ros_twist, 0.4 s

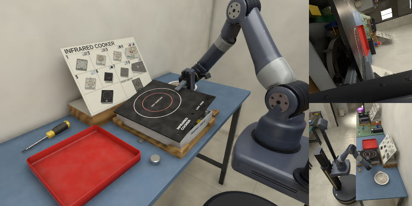R 471 52 119, 0 97 -24, 0 24 97, 11. Base. Camera 43 746 466, 56 -69 -45, -78 -63 0

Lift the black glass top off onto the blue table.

twist: {linear: {x: 0.000, y: 0.000, z: 0.000}, angular: {x: 0.00, y: 0.00, z: 0.00}}
gripper: {position: 0.000}
cmd_vel: {linear: {x: 0.000, y: 0.000}, angular: {z: 0.000}}
